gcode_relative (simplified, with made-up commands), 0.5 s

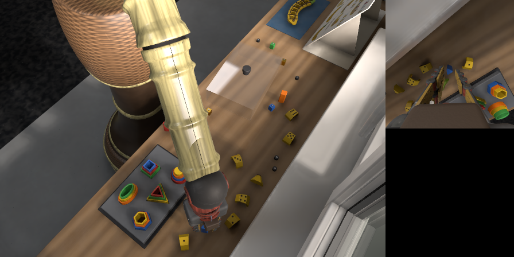R 710 -253 835, 0 0 -100, -40 -92 0, 30. Base. Camera 859 -409 1684, -39 34 -85, 68 74 -2

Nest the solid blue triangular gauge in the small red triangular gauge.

G91 G1 X0.6 Y-0.2 Z-14.3
